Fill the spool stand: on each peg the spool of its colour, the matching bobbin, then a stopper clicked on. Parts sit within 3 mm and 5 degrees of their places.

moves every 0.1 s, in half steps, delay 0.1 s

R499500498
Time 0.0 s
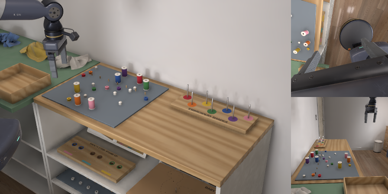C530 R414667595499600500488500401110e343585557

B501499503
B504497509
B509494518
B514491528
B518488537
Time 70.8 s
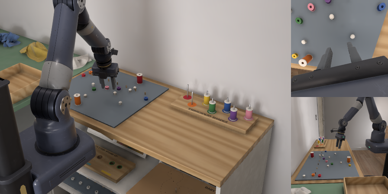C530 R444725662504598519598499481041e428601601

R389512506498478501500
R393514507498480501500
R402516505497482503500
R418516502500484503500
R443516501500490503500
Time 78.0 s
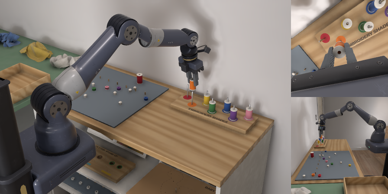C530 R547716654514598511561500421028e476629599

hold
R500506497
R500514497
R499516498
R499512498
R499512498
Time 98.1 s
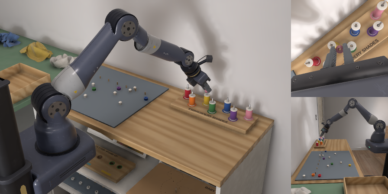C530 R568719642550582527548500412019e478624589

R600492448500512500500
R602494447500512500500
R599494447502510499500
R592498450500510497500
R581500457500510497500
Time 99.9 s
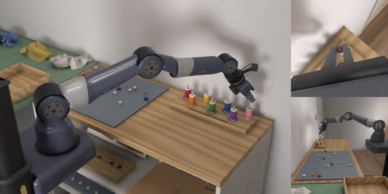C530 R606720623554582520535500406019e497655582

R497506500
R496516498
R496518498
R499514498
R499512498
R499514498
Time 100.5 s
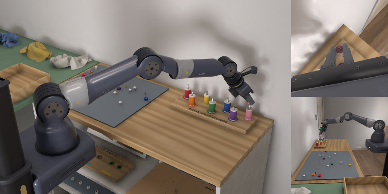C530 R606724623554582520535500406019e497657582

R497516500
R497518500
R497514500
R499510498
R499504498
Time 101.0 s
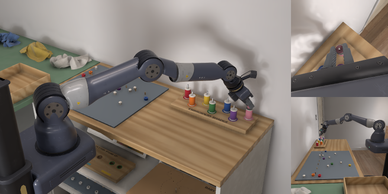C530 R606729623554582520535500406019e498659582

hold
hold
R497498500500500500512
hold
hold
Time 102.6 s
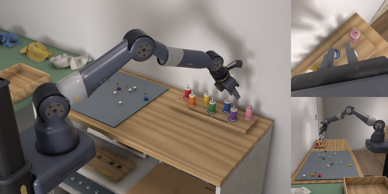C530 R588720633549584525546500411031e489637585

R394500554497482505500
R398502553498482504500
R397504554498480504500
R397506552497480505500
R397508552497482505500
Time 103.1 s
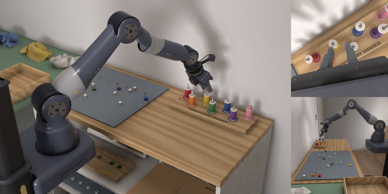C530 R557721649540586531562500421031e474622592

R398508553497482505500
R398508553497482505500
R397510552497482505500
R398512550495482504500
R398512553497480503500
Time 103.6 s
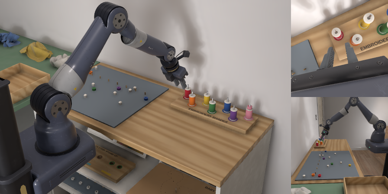C530 R531723662532589533573500431031e465617598

R398512553498480504500
R397514552497482505500
R397516552495482504500
R397516552495480504500
R397518552495480504500
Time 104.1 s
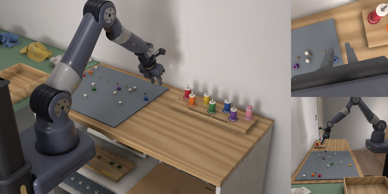C530 R504727676523591535584500445031e455616606

R400520549497482503500
R398520550497482503500
R400522549495482504500
R404522548494482502500
R411524544496484501500
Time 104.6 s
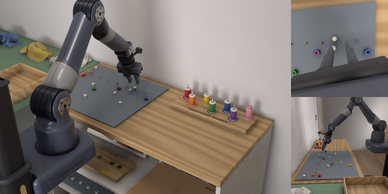C530 R474734691514593534592500462031e441620617

R429522534498488501500
R449522523500490503500
R471514512
R485510505500498500500
hold
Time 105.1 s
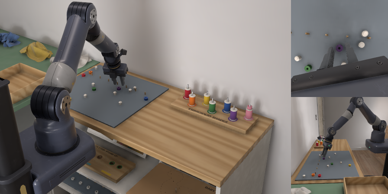C530 R459740698510594533595500470031e436624623

R500500497
hold
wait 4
R503498497
hold
R502498496
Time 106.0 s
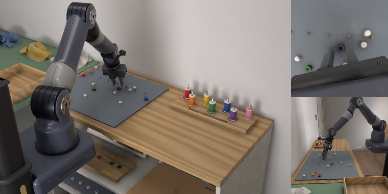C530 R459740698510594533596500470031e437624623

hold
hold
R502506499
R502514499
R502520499
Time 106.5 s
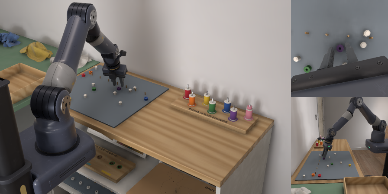C530 R459742698510594533596500470031e437625623

R499520498
R499516498
R500508497
hold
hold
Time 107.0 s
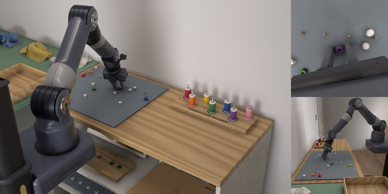C530 R459745698510594533596500470031e437627625

R500498497500500500484
hold
hold
hold
hold
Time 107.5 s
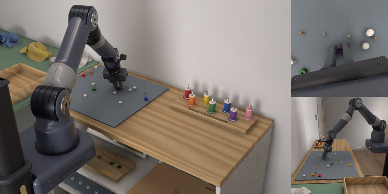C530 R459745698510594533596500470019e437627625

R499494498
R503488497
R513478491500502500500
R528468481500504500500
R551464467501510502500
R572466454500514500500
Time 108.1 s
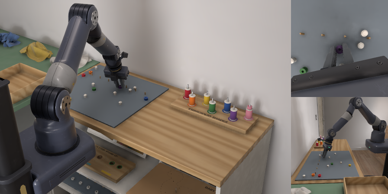C530 R464740696511594533595500468019e440623621

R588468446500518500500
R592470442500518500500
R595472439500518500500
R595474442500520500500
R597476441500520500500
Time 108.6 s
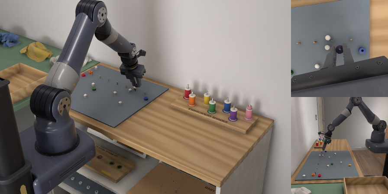C530 R488733682516594531588501453019e450618611

R597478441499520498500
R597478441499520498500
R597478441500520500500
R594480441500518500500
R597480441499518498500
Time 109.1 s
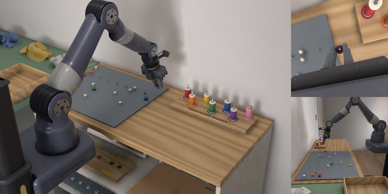C530 R511728668520594527579501439019e459617604

R597482438499520498500
R594482441500520500500
R594482441502520499500
R594484441500518500500
R595484439499518498500
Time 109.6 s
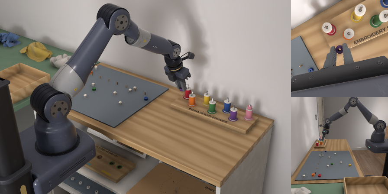C530 R540723651525594523566501425019e472620594

R595486439499520498500
R595486439502520499500
R594488441502520499500
R595488439500520500500
R594490441499520498500
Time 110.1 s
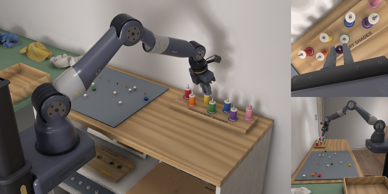C530 R564720637529594519553501415019e481627589

R587494444499518498500
R576498451500516500500
R557504465502512499500
R539508475500508497500
R520506486
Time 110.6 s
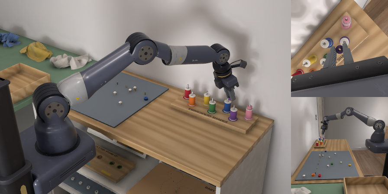C530 R587719623531594513538500408019e493645583

R508504493
hold
hold
hold
hold
hold
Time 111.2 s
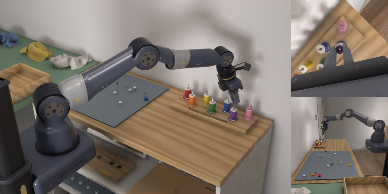C530 R589721622532594513538500407019e494647583

R496498501
hold
hold
hold
R497508500
R497518500
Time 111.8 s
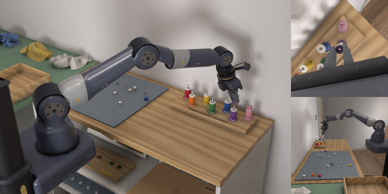C530 R589721622532594513538500407019e494646583

R499520498
R499514498
R499512498
R497514500
R499516498
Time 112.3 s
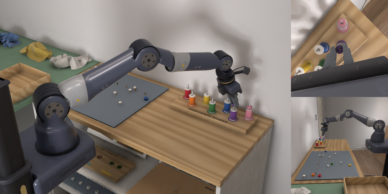C530 R589726623532594513538500407019e495649584

R499518498
R499514498
R497510500
hold
hold
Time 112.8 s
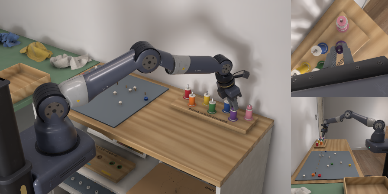C530 R589730623532594513538500407019e495650584

hold
R499498498500500500512
hold
hold
hold
R497496500
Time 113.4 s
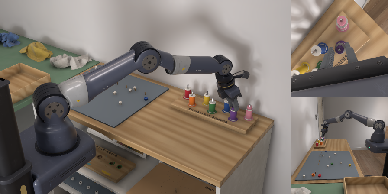C530 R589730622532594513538500407031e495651584

R497492500
R494480502
R488466505500498500500
R469462516500494500500
R441470529502490499500
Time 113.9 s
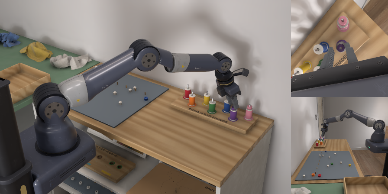C530 R588726623532594513538500408031e494647584

R419478543502486499500
R407486548502484499500
R402494552502482499500
R401500551502482499500
R400502552502482499500
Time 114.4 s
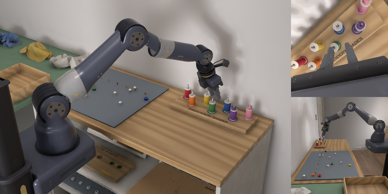C530 R564722636531593519551500414031e480625588

R401504551502482499500
R400508552502480499500
R400510552500482500500
R401512551500482500500
R402514552502482499500
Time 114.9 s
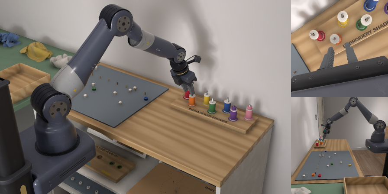C530 R540724648529593524564500423031e470618593

R404516551502482499500
R403520549502482499500
R404522548503482500500
R405524549503482500500
R411528547502484499500
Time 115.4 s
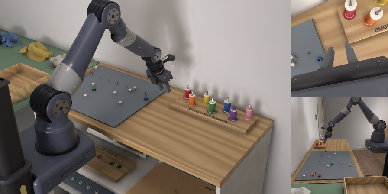C530 R513729662526592530576500435031e459614600

R419532541502486499500
R438532529503488500500
R459532520503492500500
R478526508500496500500
R490514503
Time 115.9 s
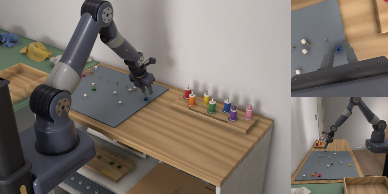C530 R494738671523591534583500445031e453618609

R497504500
hold
R500500497
hold
hold
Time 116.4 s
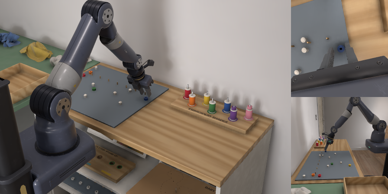C530 R494740672523591534583500445031e453618610

hold
hold
R502498496
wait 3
R500506500
R500516500
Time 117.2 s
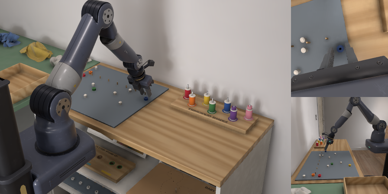C530 R494740672523591534583500445031e454619610

R499522498
R499522498
R499516498
R500508497
R500500497
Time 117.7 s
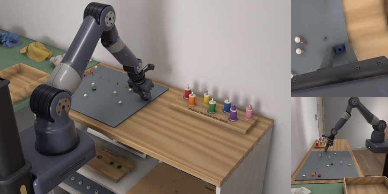C530 R494745672523591534583500445031e455622612

hold
R499498498500500500485
hold
hold
hold
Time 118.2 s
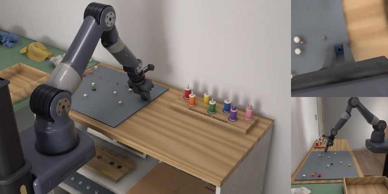C530 R494745672523591534583500445021e455622612

hold
R500492497501500502495
R503484497
R510468494500502500500
R523452490500504500500
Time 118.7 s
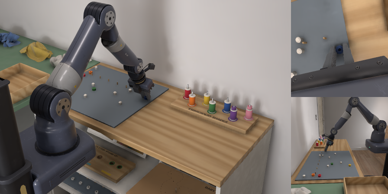C530 R495742671522591534583500444020e455620610

R548444480500508500500
R575444470500512500500
R591452464500514500500
R595458463500516500500
R598464461499516498500
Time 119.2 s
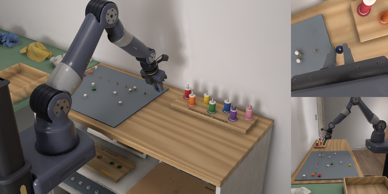C530 R514729664525592531577501436020e460616601

R598468461499516498500
R601472461502516499500
R602474460502518499500
R602476460500518500500
R602480460499518498500
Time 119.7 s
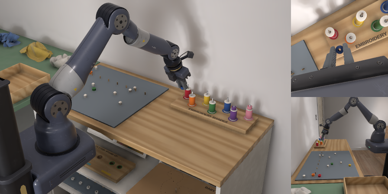C530 R539722656530591527567501426020e468618596

R602482460499516498500
R601484461502516499500
R601486461502518499500
R600490459500518500500
R592496463499516498500
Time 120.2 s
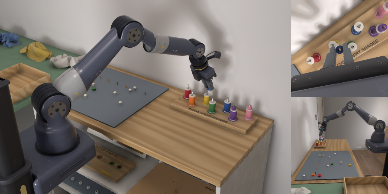C530 R570718645534592522553500415020e483632592

R582500467500514497500
R560504475500510497500
R538508483502506499500
R519510492
R507506496500502500500
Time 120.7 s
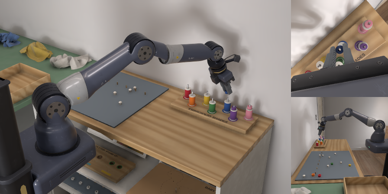C530 R585720639536591519546500411020e491646590

hold
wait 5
R497498500
hold
hold
hold
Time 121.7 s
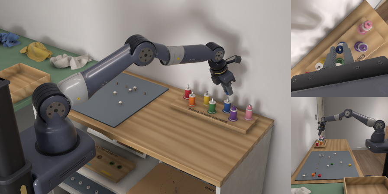C530 R585720639536591518545500411020e491646590

R499510498
R500520500
R500522500
R499514498
R499512498
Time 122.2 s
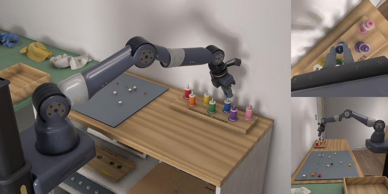C530 R585725639536591518545500411020e492649590

R499512498
R499516498
R499518498
R497516500
R497510500
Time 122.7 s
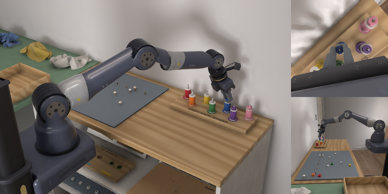C530 R585729639536591518545500411020e492651591

hold
R499500498
hold
hold
R499498498500500500511
hold
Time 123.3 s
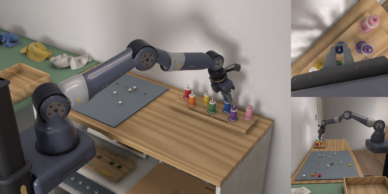C530 R585730639536591518545500411020e492651591

hold
hold
R499496498
R497490500
R496480501
R493468501500498500500
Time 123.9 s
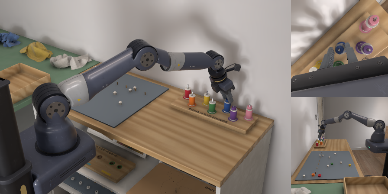C530 R585729639536591518545500411031e492650591

R475466508500494500500
R446470520498490501500
R420480529498486504500
R403486538498482504500
R399494539498482504500
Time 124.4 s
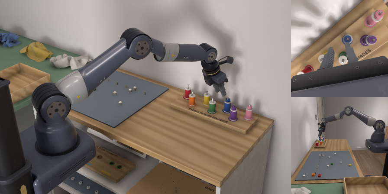C530 R572722644533592521553500415031e484635592

R395498540498482504500
R392500540498480504500
R392502540495480504500
R396504539495480504500
R395504540497480505500
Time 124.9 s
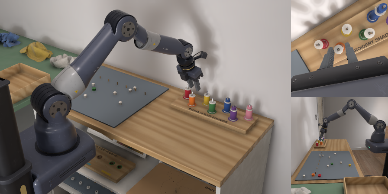C530 R544722655526594523567500426031e471622597

R393504539498482504500
R393506539497482503500
R396508539495480504500
R396508539497480505500
R395508537498480504500
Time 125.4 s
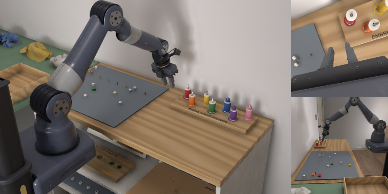C530 R515724665519595524579500439031e459616602

R393510539497480503500
R395510537495482504500
R396510539495482504500
R395512537497480503500
R395512537497480503500
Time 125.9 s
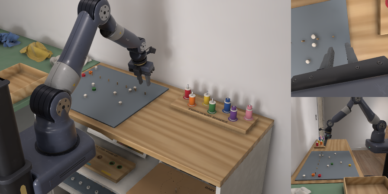C530 R487727676512596523589500454031e447614609

R398512538497482503500
R395514537496480501500
R397516536496480501500
R396516539495480504500
R398516538495482504500
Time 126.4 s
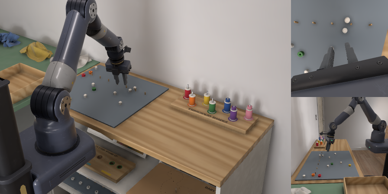C530 R458732686507597521596499471031e435616617

R401518535497482503500
R402520534497482500500
R413522530496484501500
R429518524497486503500
R449518517498490501500
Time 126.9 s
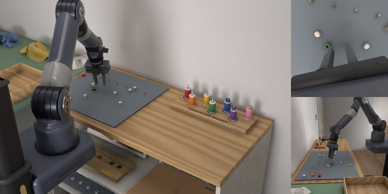C530 R433737695503598518599500487031e423622624

R471514509500494500500
R487510503
hold
R500500497
hold
